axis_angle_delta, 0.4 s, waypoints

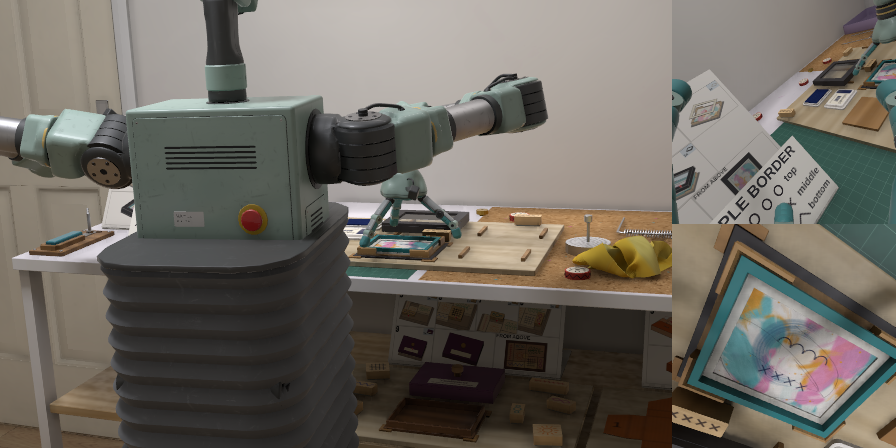R 472 -192 836, 0 0 -100, 12 99 0, 142, tips 0 -109 127, 96 55 128, -94 54 130. L 434 317 1028, 65 -75 -10, -74 -66 11, 142, tips 0 82 147, 71 -41 147, -71 -41 147. Base. Camera -1410 -550 1313, 94 25 -22, 25 -97 -5

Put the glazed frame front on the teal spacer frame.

right position: 5.4 -0.6 4.4; thumb: 0.0 1.1 0.9; index: -1.0 -0.6 0.8; middle: 0.9 -0.5 0.7
left position: 0.0 0.0 0.0
base: 0.0 0.0 0.0
